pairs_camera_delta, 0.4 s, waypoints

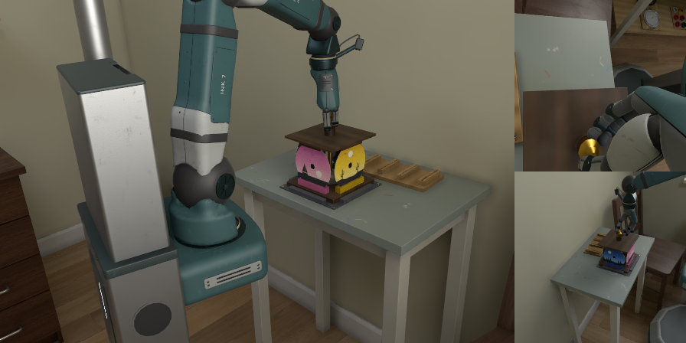R 182 -134 1233, 12 49 86, -5 87 -49, 22, tips 15 27 124, 23 63 125, 7 66 125. Base. Camera 565, -6 -92 -39

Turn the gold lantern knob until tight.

position x=-2 y=+0 z=+2 rotation rx=+0.9 ry=+16.1 rz=+7.0 grip=-15 thumb thumb_x=+2 thumb_y=+14 thumb_z=-4 index index_x=-1 index_y=-5 index_z=-1 middle middle_x=+0 middle_y=-7 middle_z=-2 | base forward=+0 left=+0 turn_left=+0.0
